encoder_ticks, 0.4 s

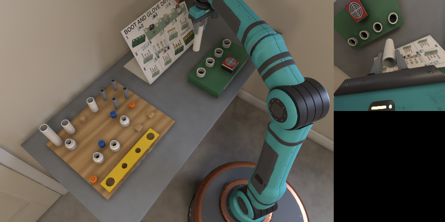R joints 16 11 81 0 88 -18, 741 -193 255, 0 0 -100, -4 100 0, 32. Base. Camera 156 432 989, 40 -30 -87, -60 -80 0
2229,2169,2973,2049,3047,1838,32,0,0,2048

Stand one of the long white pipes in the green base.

2332,2205,2933,2047,3049,1650,22,0,0,2048
